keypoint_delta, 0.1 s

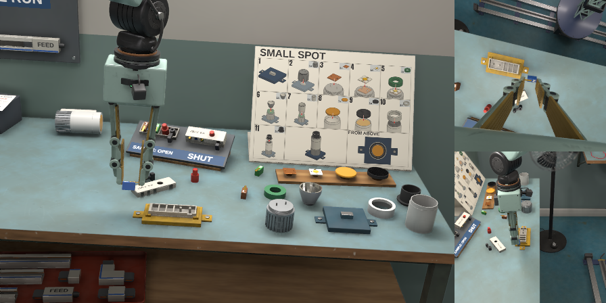R -167 599 1150, -5 100 -4, -100 -5 -7, 33. Camera 688, 3 42 90, 100 -6 0

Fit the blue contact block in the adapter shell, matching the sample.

R519500493480502516495498492
